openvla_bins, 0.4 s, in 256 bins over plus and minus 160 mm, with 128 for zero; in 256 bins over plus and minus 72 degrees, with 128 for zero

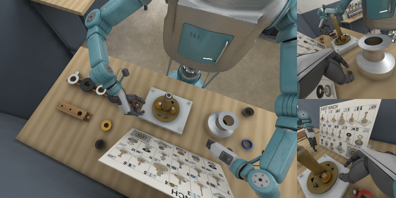R -27 36 660, 74 15 66, -7 99 -15, 13, tips 15 27 124, 16 67 125, 6 44 74. L 288 195 643, 21 2 98, 88 43 -20, 16, tips 15 -26 124, 15 -68 126, 7 -44 74. Base. Camera 725, -4 -36 -93

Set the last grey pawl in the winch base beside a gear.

128 128 128 128 128 128 36 128 128 128 128 128 128 128 128 128 126 127 130 118 125 140 42 128 128 128 128 128 128 128 128 128 128 128 128
